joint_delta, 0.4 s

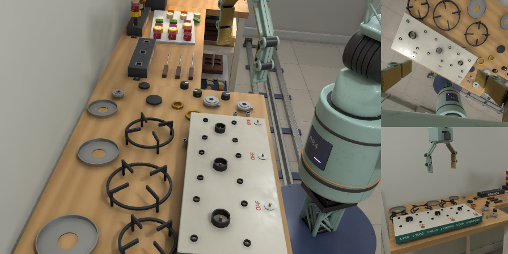R joints -15 8 112 0 60 15, 574 141 339, 0 0 -100, 0 -100 0, 176. Torso joints 28. Base. Camera 972 871 743, -30 -75 -59, -94 32 7

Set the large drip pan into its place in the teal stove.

R501507491502503498468 B500500499
